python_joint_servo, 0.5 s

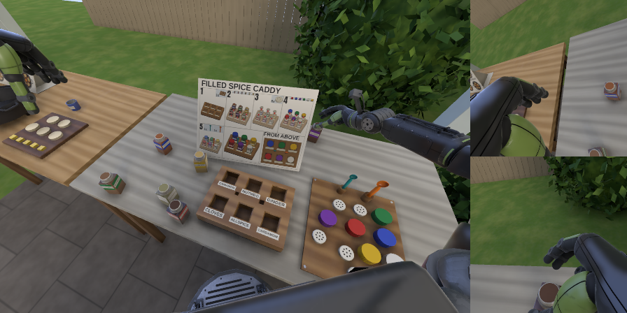R joints 66 71 -82 75 79 -18 67, 610 -472 101, 46 53 -71, 75 -67 -1, 64, tips 15 7 124, 24 86 125, 6 86 125, -10 40 66, -22 39 60. L joints 96 57 -58 100 75 -98 37, 505 302 375, 0 0 -100, -100 0 0, 96, tips 15 12 123, 21 -106 124, 4 -106 125, -13 -107 122, -28 -104 102. Torso joints 455. Base. Head -11 50. Camera 98 -16 571, 63 -12 -77, -19 -98 0
right.servo_j([1.147, 1.240, -1.440, 1.311, 1.381, -0.314, 1.175])
right.gripper.move(0.064)
right.move_thumb(0.015, 0.007, 0.124)
right.move_index(0.024, 0.086, 0.125)
right.move_middle(0.006, 0.086, 0.125)
right.move_ring(-0.010, 0.040, 0.066)
right.move_little(-0.022, 0.039, 0.060)
left.servo_j([1.681, 0.998, -1.015, 1.737, 1.309, -1.705, 0.644])
left.gripper.move(0.096)
left.move_thumb(0.015, 0.012, 0.123)
left.move_index(0.021, -0.106, 0.124)
left.move_middle(0.004, -0.106, 0.125)
left.move_ring(-0.013, -0.107, 0.122)
left.move_little(-0.028, -0.104, 0.102)
torso.move(0.455)
base.move(0.000, 0.000, 0.000)
head.move(-0.190, 0.873)

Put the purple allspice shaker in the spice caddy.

right.servo_j([1.122, 1.242, -1.442, 1.311, 1.385, -0.286, 1.170])
right.gripper.move(0.058)
right.move_thumb(0.015, 0.013, 0.124)
right.move_index(0.024, 0.081, 0.125)
right.move_middle(0.007, 0.081, 0.125)
right.move_ring(-0.010, 0.040, 0.067)
right.move_little(-0.021, 0.039, 0.060)
left.servo_j([1.681, 0.997, -1.016, 1.736, 1.308, -1.704, 0.643])
head.move(-0.187, 0.873)
